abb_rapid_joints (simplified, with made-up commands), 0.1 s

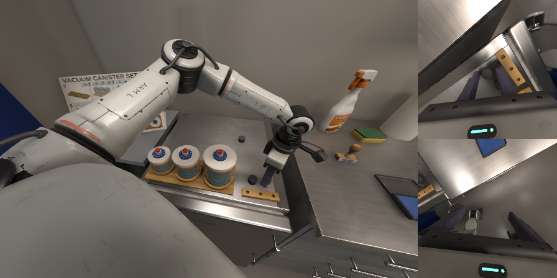R joints -22 132 35 107 -51 84 -138, 400 -300 245, 0 0 -100, -11 -99 0, 128. L joints 104 16 -119 84 -72 67 153, 495 73 21, -1 0 -100, -100 -3 1, 48. Torso joints 353. Base. Head 40 42. Camera 134 54 479, 57 48 -67, 64 -76 0
T_ROB_R: MoveAbsJ [-22.0,132.3,34.5,106.8,-51.3,83.8,-138.2], v10, fine, tool0;
T_ROB_R: g_MoveTo 128.0;
T_ROB_L: MoveAbsJ [104.1,15.8,-119.2,84.2,-72.4,67.3,152.7], v10, fine, tool0;
T_ROB_L: g_MoveTo 48.1;
Set_torso [352.8];
Set_base [0.0,0.0,0.0];
Set_head [40.1,42.0];

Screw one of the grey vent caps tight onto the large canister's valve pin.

T_ROB_L: MoveAbsJ [103.9,15.7,-119.3,84.2,-72.7,66.9,152.9], v30, fine, tool0;
Set_base [-0.1,0.0,0.0];
Set_head [40.0,42.0];
